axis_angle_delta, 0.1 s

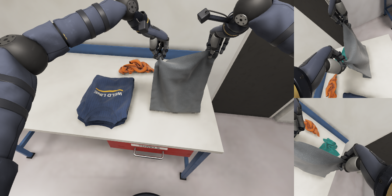R 639 -192 1182, 5 0 -100, 100 -3 5, 0, tips 12 37 125, 21 51 126, 4 51 126, -13 47 122, -28 49 109. L 645 9 1155, 3 -5 -100, -43 90 -5, 0, tips 16 -43 123, 22 -59 127, 4 -56 125, -12 -50 122, -27 -53 110. Base. Head 6 49. Camera 128 8 1473, 66 7 -75, 10 -100 0

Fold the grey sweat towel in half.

right position: -1.5 0.0 -1.2; rotation: 0.05 0.97 0.24 0.2; thumb: 0.5 2.9 -1.2; index: -0.2 -1.7 -0.8; middle: 0.1 -0.7 -0.4; ring: 0.0 0.1 0.0; little: 0.0 0.0 0.0
left position: -1.5 0.1 -1.3; rotation: 0.02 0.98 -0.18 0.2; thumb: 0.1 -1.5 -0.6; index: -0.3 1.5 -0.6; middle: 0.1 0.6 -0.3; ring: 0.0 0.0 0.0; little: 0.0 0.0 0.0
base: 0.0 0.0 0.0
head: -0.1 0.1
